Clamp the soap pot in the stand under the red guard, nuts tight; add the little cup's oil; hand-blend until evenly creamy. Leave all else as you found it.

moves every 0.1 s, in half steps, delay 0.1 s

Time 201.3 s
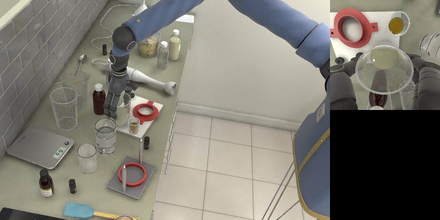C541 R469756541500600500454500411090t500441676i515553678m485554678e559625587

Rt500511500i500494499m500492500
Rt500512500i500492500m500491500
R502490496t500512499i500490499m500490499
R502480496
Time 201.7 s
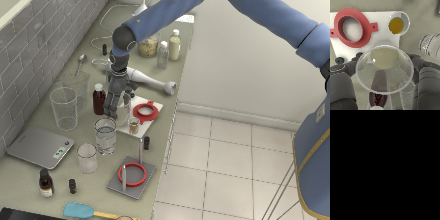C541 R469756541500600500454500411088t500442677i515553678m485553678e559625587

R502466496
R502454496
R502440493e504472492
R505430491502498499500e504464489
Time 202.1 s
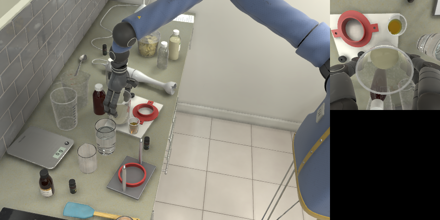C541 R469751540500600499454499411087t500443676i515552678m485553678e560622587

R506422482502494499500e506462488
R507418474500490500500e506458485
R511418466500486500500e505456481
R513416456500482500500e502456478
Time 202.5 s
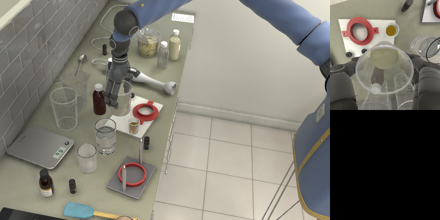C541 R470736537500600500458500409087t500442676i515552678m485553678e563613586

R516424443500476500500e499460473
R517434435502472499500e496462467
R520446422502468499500e490468462
R522456413500464500500e487470459
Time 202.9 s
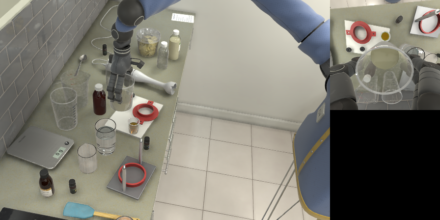C541 R473721527500600500474500404087t500442676i515552678m485553678e564603581

R524468406499462498500e486474457
R526476402499462498500e481480454
R528482398500462500500e478482451
R528488395500460500500e477486449
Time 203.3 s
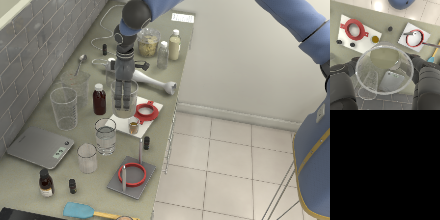C541 R477714508500600500501500400087t500442676i515552678m485553678e562596572

R527492396500460500500e477488446
R526496399499462498500e477492446
R526498405499464498500e477494449
R523500414500468500500e479498455
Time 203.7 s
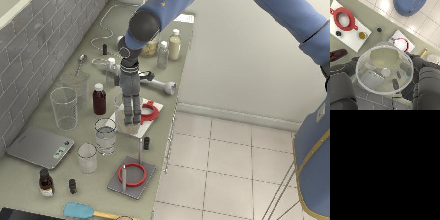C541 R483713486500600500529500404087t500442676i515552678m485553678e558592560

R521500427498472501500e482498458
R518502437500476500500
R515500449500482500500
R511502460499486498500
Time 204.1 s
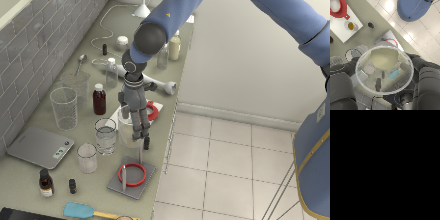C541 R487714471500600500549500413087t500442676i515552678m485553678e554591551

R509500472497490500500
R506500482
R504498492500498500500
hold
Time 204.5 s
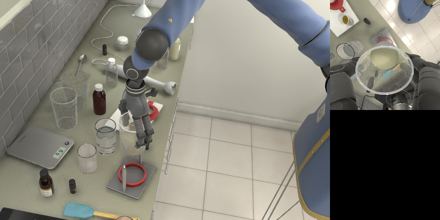C541 R489715465500600499555500417087t500442676i515552678m485553678e552591548

R502496496
hold
hold
hold
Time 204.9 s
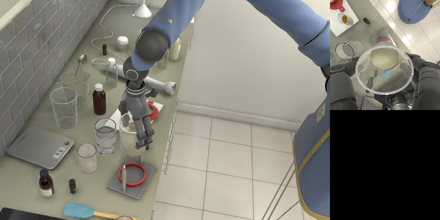C541 R489715464500600500556500417087t500442676i515552678m485553678e552591547

hold
hold
R503496497
hold
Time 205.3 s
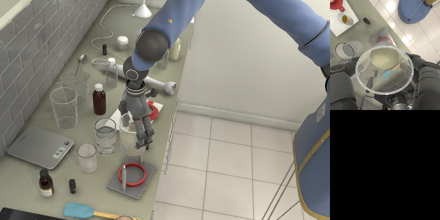C541 R489715464500600500556499417087t500442676i515552678m485553678e552591547

R502496499
R502496499
hold
R503500497
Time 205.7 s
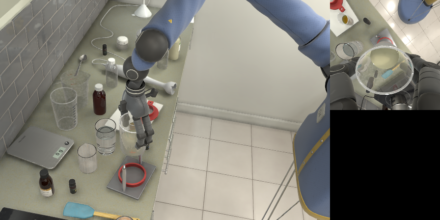C541 R489716465500600500556499417087t500442676i515552678m485553678e552591547

R503518497
R502542496
R502572496e475542494
R500590497e471554495
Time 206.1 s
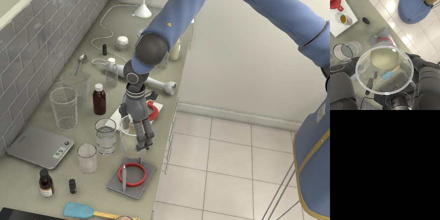C541 R489720465501600500556499417087t500442676i515552678m485553678e551594547

R502600499e468564498
R502598499e469568499
R503580497e475556497
R505556496e482542497
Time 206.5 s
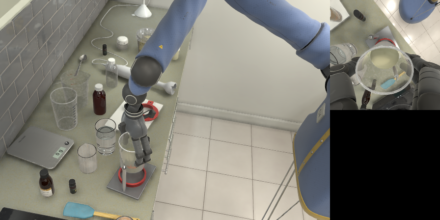C541 R488741465501600500556499417087t500442676i515552678m485553678e544606546

R503526497e490522498
R503506497
hold
hold
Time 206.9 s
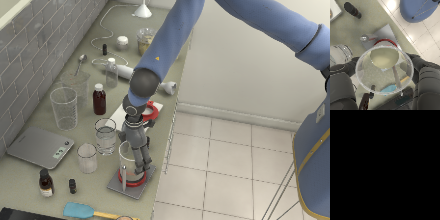C541 R489750465501600500556500417087t500442676i515552678m485553678e542611546

hold
hold
R502500496
R502502493
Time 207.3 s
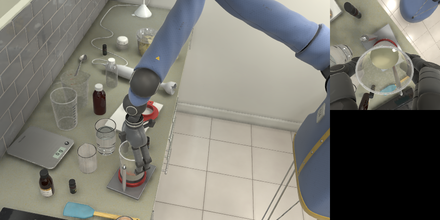C541 R489750465500600500556499417087t500442676i515552678m485553678e542611546

R502506493
R502506496
R502506499
R502506499
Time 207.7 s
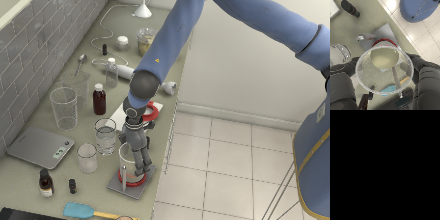C541 R489751464501600500556499417087t500442676i515552678m485553678e541613545

R503506497
R503506497
R500506497
R500506497
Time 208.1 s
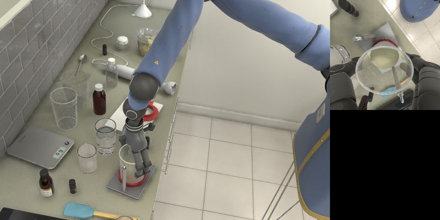C541 R489754464501600500556499417087t500442676i515552678m485553678e541614545

R502506499
R503506497
R503508497
R503496497
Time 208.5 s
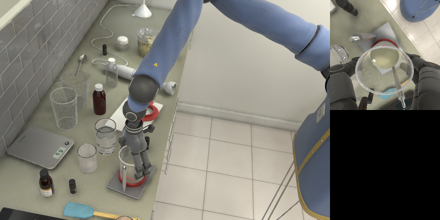C541 R489755464500600500556499417087t500442676i515552678m485553678e540615545

R502494499
hold
hold
hold
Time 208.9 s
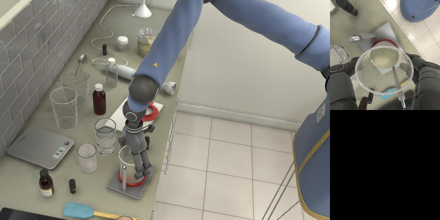C541 R489755464500600500556499417087t500442676i515552678m485552678e540616545

hold
R502498496t500506500i500496500m500495500
Rt500499500i500499500m500499500
Rt500498500i500502500m500502500
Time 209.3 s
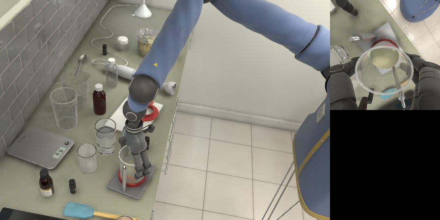C541 R489755464500600500556499417087t500442676i515552678m485553678e540616545

Rt500498500i500503500m500503500
Rt500497500i500504500m500504500
Rt500493500i500510500m500509500
Rt500490500i500513500m500513500
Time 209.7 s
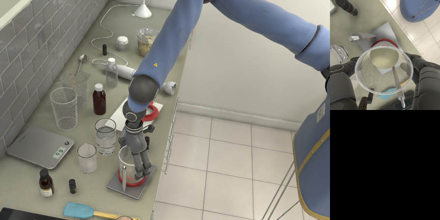C541 R489755464500600500556499417093t500439676i515554678m485555678e540616545

Rt500493500i500511500
Rm500506500
hold
hold
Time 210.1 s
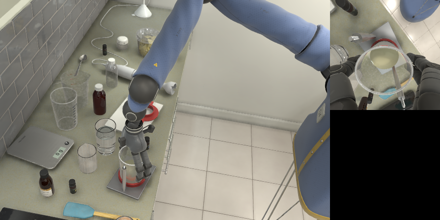C541 R489755464500600500556499417113t500431676i515567678m485567678e540616545

hold
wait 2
R503488497
R503470497
R502446499
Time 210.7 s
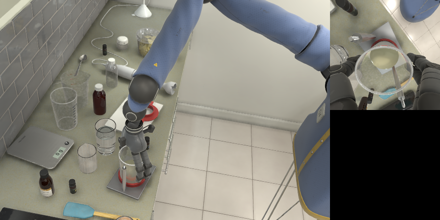C541 R489755464500600500556499417114t500431676i515567678m485567678e540615545

R503424497
R503414497e521448501
R502410496
R502420496
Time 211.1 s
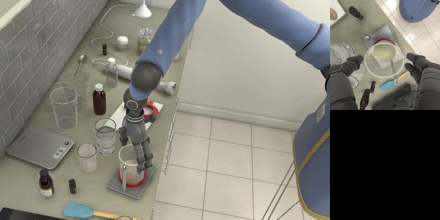C541 R489741464500600499556500417114t500431676i515567678m485567678e544607547

R500438497
R500460500
hold
hold
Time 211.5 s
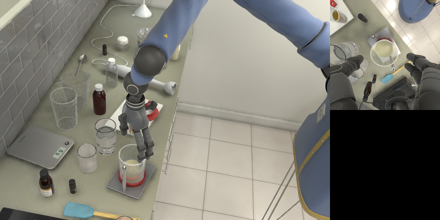C541 R489728464500600500556500417114t500431676i515567678m485567678e548599547

R502498496
hold
hold
hold
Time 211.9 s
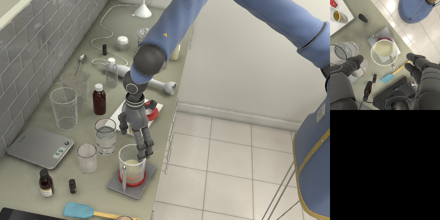C541 R489727464500600500556499417114t500431676i515567678m485567678e548599547

hold
R505496522t500510500i500492500m500491500
R508496548i500488500m500487500e516496536
R510496579t500508500i500488500e528494560
R514496600t500507500i500495500m500495500e535498575
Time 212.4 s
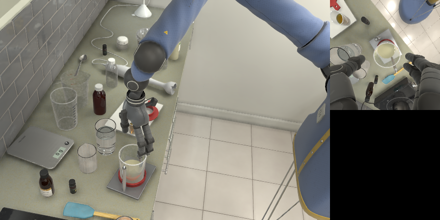C541 R489727469500600500556500417101t500437676i515561678m485561678e550598551

R515498611t500496500e539502584
R514500612501500502500t500500501i500497500m500496500e541502580
R512504611t500501500i500498500m500498500e542504574
R513508608t500506500m500499500e542508571
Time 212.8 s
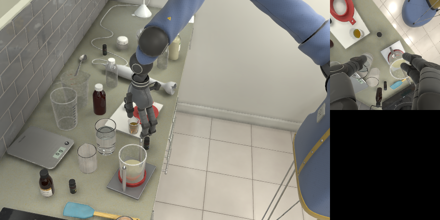C541 R492727492500600499556500417094t500439677i515556678m485555678e559597568

R514518607t500504500i500498500m500498500e540516568
R513526605t500507500i500494500m500495500e534540578
R512534604t500501500i500500501m500501500e531560583
R513540605i500501500m500502500
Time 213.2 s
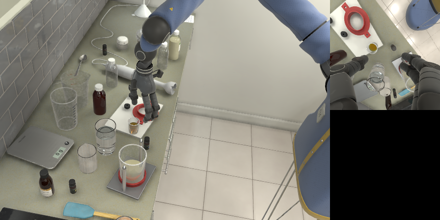C541 R494731515499600500556500417085t500444677i515553678m485552678e568600584

R512542604i500503500
R512542601e537560568
R512542601e538564567
R514542600
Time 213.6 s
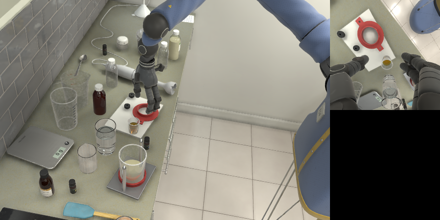C541 R496740538500600499556500417086t500445677i515554678m485554678e576611600

R508532581
R508522558
R505510529
hold
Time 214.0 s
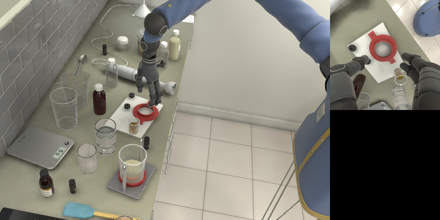C541 R498748556500600499556500417087t500444677i515554678m485554678e583619609

hold
hold
hold
hold
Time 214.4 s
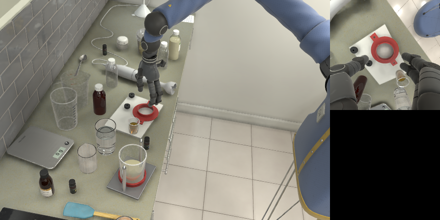C541 R498749557500600500556500417087t500444677i515554678m485554678e584619610

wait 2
R502512496
R502530496e488538504
R502550499e489560512
R500560500
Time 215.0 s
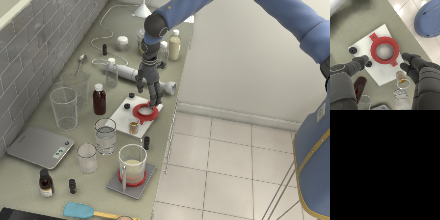C541 R498752557500600500556500417087t500444677i515554678m485554678e583622610

R502558499
R502544496
R503530497
R503520497
